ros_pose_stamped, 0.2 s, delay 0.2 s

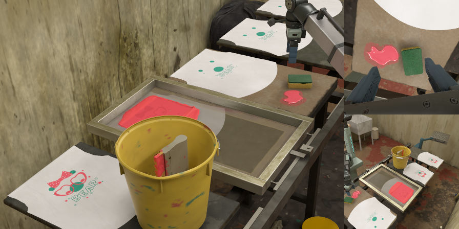R 686 -356 154, 2 2 -100, 46 -89 0, 86. Camera 1 1410 1091, 50 -68 -54, -83 -56 -6
pose: {position: {x: 0.6858, y: -0.3561, z: 0.1538}, orientation: {x: -0.971, y: -0.239, z: -0.012, w: 0.005}}
gripper: {position: 0.0864}

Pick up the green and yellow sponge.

pose: {position: {x: 0.6847, y: -0.3853, z: 0.1471}, orientation: {x: -0.975, y: -0.223, z: 0.000, w: 0.000}}
